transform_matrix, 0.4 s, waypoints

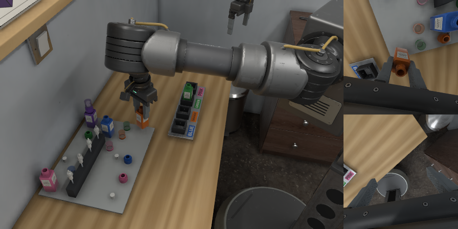R 541 -265 204, 0 0 -100, 0 -100 0, 110. L 519 339 101, 1 0 -100, 100 1 1, 33. Base. Camera -69 847 815, 48 -55 -68, -73 -68 3
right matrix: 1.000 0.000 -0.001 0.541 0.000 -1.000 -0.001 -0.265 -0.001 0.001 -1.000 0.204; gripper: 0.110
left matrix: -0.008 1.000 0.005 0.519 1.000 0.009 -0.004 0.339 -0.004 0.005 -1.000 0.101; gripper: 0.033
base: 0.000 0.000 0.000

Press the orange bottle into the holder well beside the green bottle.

right matrix: 1.000 0.000 0.000 0.541 0.000 -1.000 0.000 -0.265 0.000 0.000 -1.000 0.204
left matrix: -0.265 0.964 -0.002 0.495 0.964 0.265 0.001 0.261 0.002 -0.002 -1.000 0.132; gripper: 0.023
